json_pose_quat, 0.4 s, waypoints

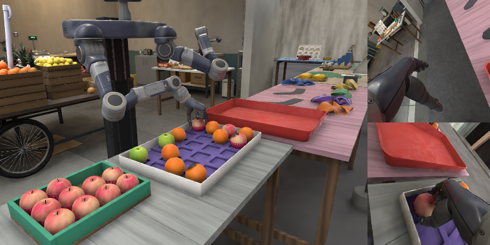R 364 177 851, 1 6 -100, 56 83 5, 39, tips 15 11 124, 15 87 126, 6 44 71, -10 40 63, -21 39 57. L 43 578 1068, 0 0 -100, 50 -87 1, 96, tips 15 12 123, 21 -106 124, 4 -106 125, -13 -107 122, -28 -104 102. Base. Camera 1243 -681 1257, -72 62 -31, 66 75 -1
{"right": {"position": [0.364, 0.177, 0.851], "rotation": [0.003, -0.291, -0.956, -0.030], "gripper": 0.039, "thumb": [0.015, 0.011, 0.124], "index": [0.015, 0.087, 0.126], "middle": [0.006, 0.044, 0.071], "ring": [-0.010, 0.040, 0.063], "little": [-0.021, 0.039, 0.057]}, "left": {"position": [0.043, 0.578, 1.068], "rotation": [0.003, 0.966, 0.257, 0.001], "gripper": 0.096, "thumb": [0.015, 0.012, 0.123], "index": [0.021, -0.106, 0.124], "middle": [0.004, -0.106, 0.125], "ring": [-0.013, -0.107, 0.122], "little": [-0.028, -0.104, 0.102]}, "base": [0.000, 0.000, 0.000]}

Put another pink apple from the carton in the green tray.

{"right": {"position": [0.368, 0.159, 0.898], "rotation": [0.003, -0.312, -0.950, -0.029], "gripper": 0.025, "thumb": [0.016, 0.029, 0.122], "index": [0.017, 0.067, 0.124], "middle": [0.006, 0.044, 0.066], "ring": [-0.010, 0.040, 0.058], "little": [-0.021, 0.040, 0.054]}}
